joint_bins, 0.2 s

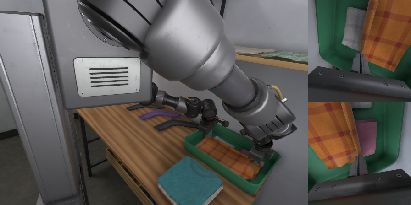R joints 55 3 -69 27 -41 -25 -21, 684 -125 52, 34 12 -93, 87 33 36, 2. L joints 26 -1 -38 65 12 -75 -44, 595 109 52, 34 13 -93, -87 -34 -36, 3. Torso joints 933. Base. Camera 16 -485 585, 34 85 -41, 94 -35 5

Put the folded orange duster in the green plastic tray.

129 117 131 102 140 139 112 0 130 128 127 120 128 137 130 0 128 128 128 128
